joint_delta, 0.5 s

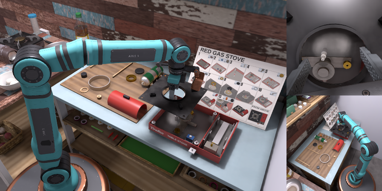R joints 30 1 96 1 83 35, 593 -302 145, 1 1 -100, 91 43 1, 87. Camera -112 -799 830, 55 54 -64, 70 -71 0

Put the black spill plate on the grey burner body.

R569537503496459432503
